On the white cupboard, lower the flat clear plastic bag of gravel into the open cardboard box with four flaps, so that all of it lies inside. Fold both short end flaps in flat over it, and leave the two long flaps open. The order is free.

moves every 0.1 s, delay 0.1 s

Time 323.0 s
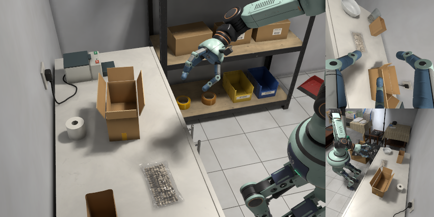C541 R519669483438550440422456544088t500446646i544525647m456525647e624601480

R468527458524498505500t500512499i479488496m521488496
R470530457523498505500t500505500i494497500m506497500
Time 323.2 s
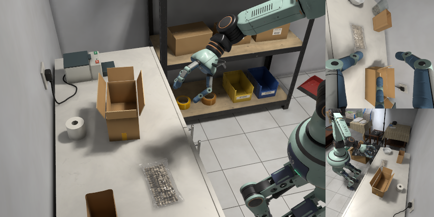C541 R511675474437558448423446534081t500448647i540523646m460523646e624601479

R474533457522498504500t500502500i505503501m495503501
R479536457522498504500i512507502
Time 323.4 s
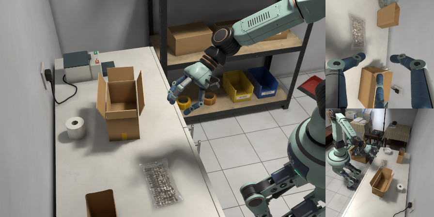C541 R505682465435563457425438523064t500455646i532518645m468518645e622601479

R487540458521498504500
R496544459520498503500
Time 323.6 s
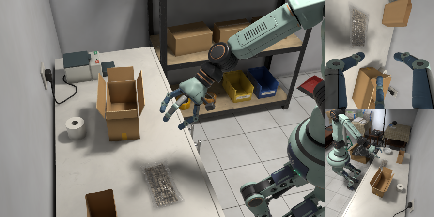C541 R501690456434567467426433511078t500452646i540523647m460523647e618603478

R504546462520498502500
R509545466519498501500
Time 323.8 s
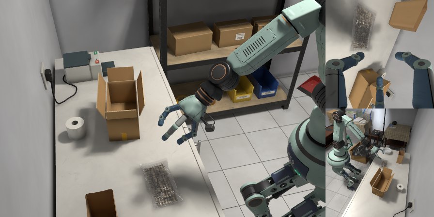C541 R501700448433570476428431500081t500452646i542524647m458524647e613604476

R511540472516499501500
R510532478514500503500
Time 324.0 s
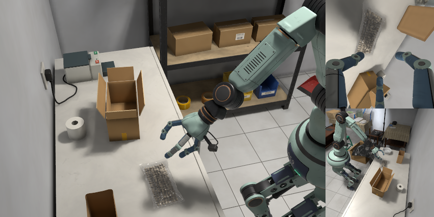C541 R504712440432572487429431488081t500452646i542525647m458524647e606608470

R506521485511500503500
R503509493
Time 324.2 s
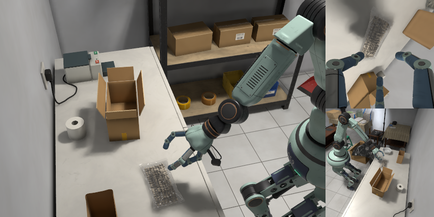C541 R505716437431572492430430483081t500451646i542525647m458524647e604609469

hold
hold
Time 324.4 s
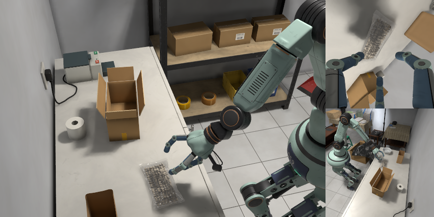C541 R506717436430571494431430482081t500451646i542525647m458524647e603610467

hold
R498512500501500500500t500505500i496497500m504497500
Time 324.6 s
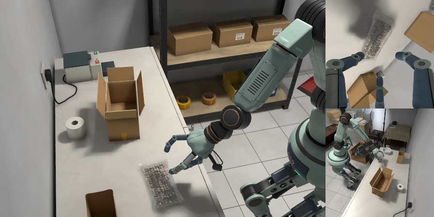C541 R506717436430571494430430482081t500451646i542525647m458524647e603610467

R497523501502500501500
R496528501502500502500t500505500i496497500m504497500
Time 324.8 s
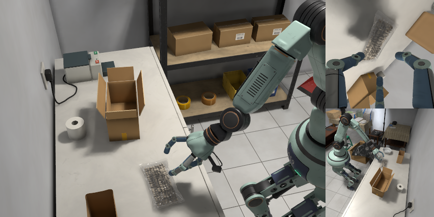C541 R505721436430571495431431481078t500454647i541524647m460523647e601611466

R497527500501499502500t500505500i496498500m505498500
R498524500500499502500t500505500i495498500m505498500
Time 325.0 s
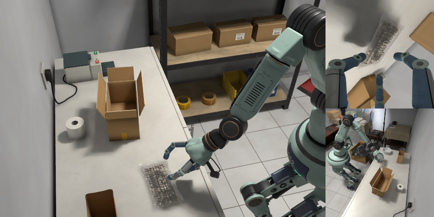C541 R504728436429570495432430480071t500457647i538522647m463521647e595615463

R498520500498499503500t500505500i495498500m505498500
R496513499498498503500t500505500i495498500m504497500
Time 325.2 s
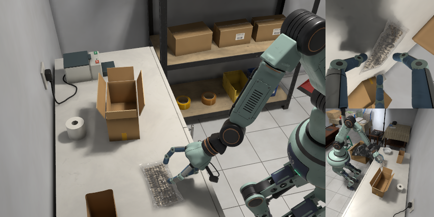C541 R504733436427569494434428480064t500460647i535521647m466520647e592618462

R495506498498498502500t500505500i495497500m504497500
R494504498498499501500t500504501i495497500m504497500
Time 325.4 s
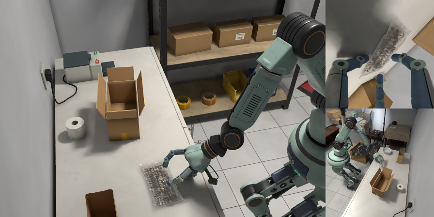C541 R503734436427567492435427480057t500466646i533519647m468518647e590619461

R493503498499499501500t500504501i495497500m505497500
R492503498t500503501i495497500m505498500
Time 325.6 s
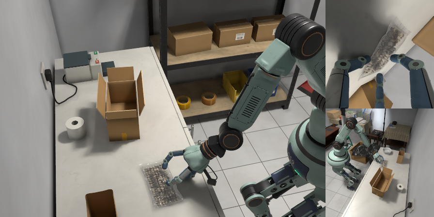C541 R501735435426567491435426480050t500469646i530518647m470517647e589620461

R493503498t500504500i495497500m505498500
R494503498499500500500t500504500i495497500m505497500
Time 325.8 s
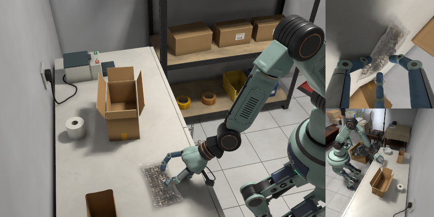C541 R500735435426567491436426480044t500473646i527516647m473516647e588620461

R494502498t500504501i495497500m504497500
R494502499t500503501i495497500m504497500
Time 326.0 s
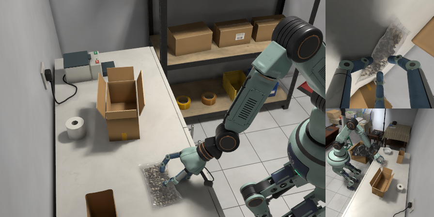C541 R499736434426567490436426481038t500475646i524514647m476514647e587621461

R495503499t500504501i495497500m505497500
R496503499t500505500i495497500
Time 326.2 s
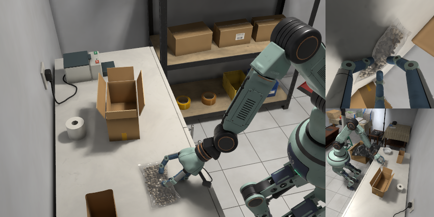C541 R498736434426567490436426481032t500478647i521513647m478512647e586622461

R497503499t500505500i495497500m505497500
R497503499t500505500i495497500m505497500
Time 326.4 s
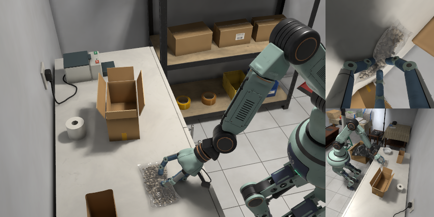C541 R497737434426567490436426481026t500481647i519512647m480511647e586622460

R498503499t500505500i495496500m505497500
R499503499501500500500t500505500i495496499m505497499
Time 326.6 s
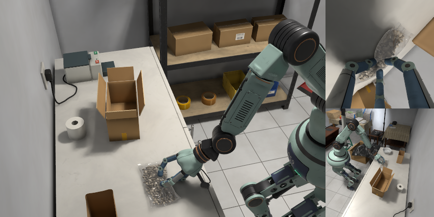C541 R496737434426567490436426481022t500483647i517511647m482510647e586623460

Rt500505500i495495499m506496499
R499503500t500506499i495495499
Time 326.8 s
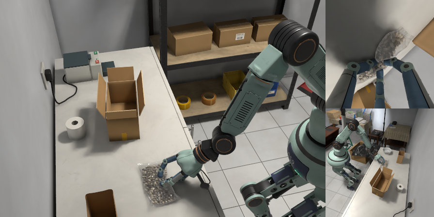C541 R496737434426567491436426480017t500486647i514511647m485509647e585623460

R499501500t500506499i495495499m505497499
R498492500t500506500i500497499m505496500
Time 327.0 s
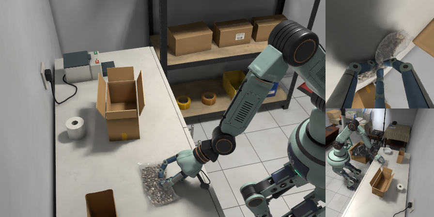C541 R496737434426567491436426480015t500488647i514511648m487509647e585623460

R496481500499499500500t500501500
R495469503498499500500t500500499m505496499
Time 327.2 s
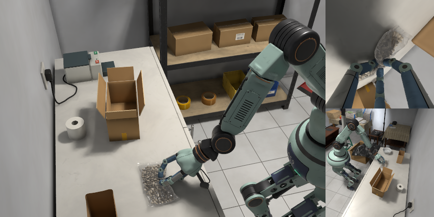C541 R496734434426567490436426480011t500489648i515510648m490506647e587621461

R494461507497498501500m506497500
R492453512497498502500m505497499
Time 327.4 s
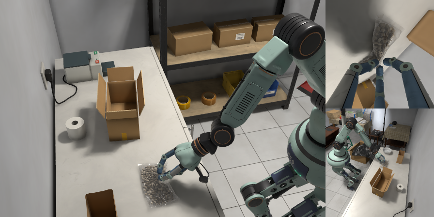C541 R494725435426566488437425481009t500488647i514508647m492505647e591617464

R491447518498499502500m505497500
R491445520498500502500m505497500
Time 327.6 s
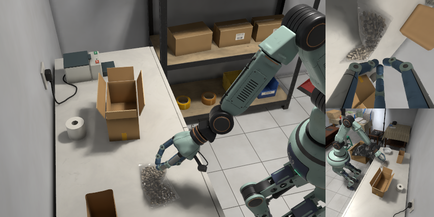C541 R492714439425565486438424482006t500489647i514508647m495503647e597612468

R491445521497499501500m505497500
R490445521497499501500t500504499i496497498m504497497
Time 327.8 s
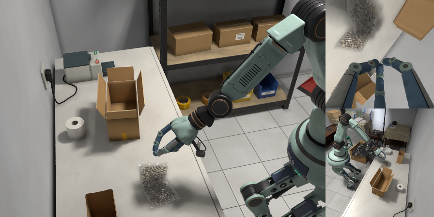C541 R490702443425564484439423483005t500488647i514508647m497502648e603609472

R490446523497500502500t500508496i490494495m509495493
R489448525t500506500i496498500m499500499
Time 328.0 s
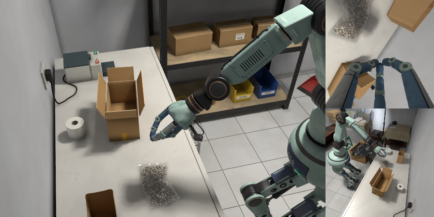C541 R488690448424562482440422484001t500490646i511506645m498502647e609606474

R486450529498500501500
R483455535499501501500t500505500i498499501
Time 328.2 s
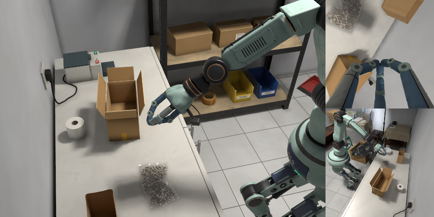C541 R486679454424562481440421485002t500491648i511506646m496504647e612605476

R480461540500502500500i496498500
R478469545500503499500t500504499
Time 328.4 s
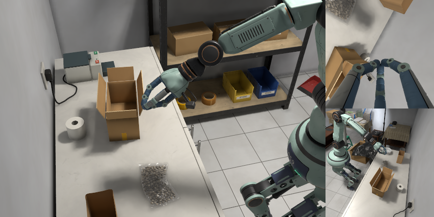C541 R481670462423562482440421486001t500493648i510506647m496505648e612605477

R476477549501504499500i495497500
R474486552501505498500i495497500
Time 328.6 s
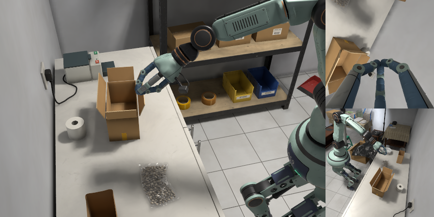C541 R476664473424563484439422487000t500493648i509505647m495505648e608606479

R473493552501505497500t500504498i497498498m503496498
R472498553501505496500t500506497i495497497m505495497
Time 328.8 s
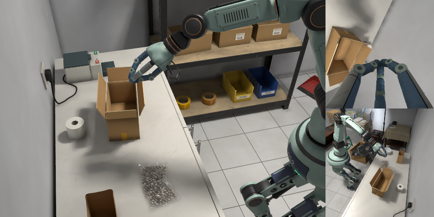C541 R472663481424564487437423489000t500493648i508504648m495505648e605607480

R472501554502504497500i495498497
R473502553501504498500t500506497i494497497m506495496
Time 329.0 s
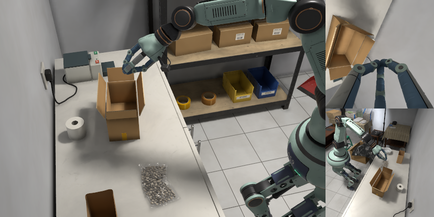C541 R466663493426567489434425490000t500493648i508504647m495505648e598611483

R476502549500504498500m505495496
R481501539
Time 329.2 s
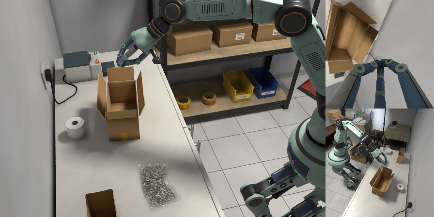C541 R459663506427568492432427492000t500494648i508504647m496505648e588618490

R487501526500501499500t500505497
R493500513500501499500
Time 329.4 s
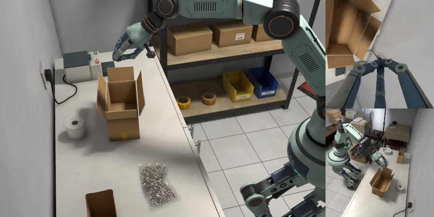C541 R455663513428569492431428493000t500494647i508504647m496505647e584622493

Rm505496497
hold
